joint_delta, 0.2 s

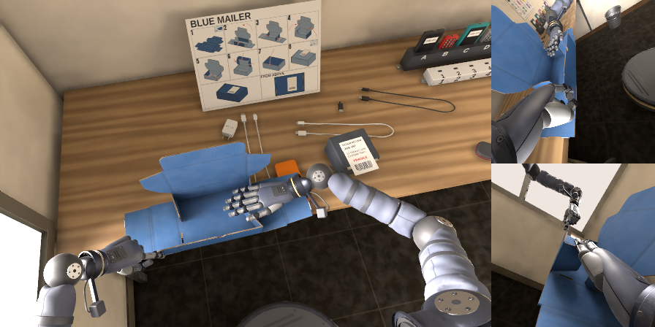R joints 32 37 -49 89 109 -51 -62, 471 -46 806, -8 50 -86, 22 85 48, 29, tips 51 105 75, 27 143 97, 4 154 102, -17 145 98, -40 124 82. L joints 24 62 -28 102 94 -73 -56, 449 302 850, -1 2 -100, -24 97 2, 0, tips 33 -78 94, 29 -110 122, 5 -40 64, -10 -38 59, -22 -37 55. Torso joints 675. Base. Camera 189 93 1777, 42 -16 -89, -37 -93 -1

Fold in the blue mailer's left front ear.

R499493496480503490498501t499499503i500500500m500499501r500500500l499498502 L567443468449461465515500t500500500m500501500r500500499l500500500
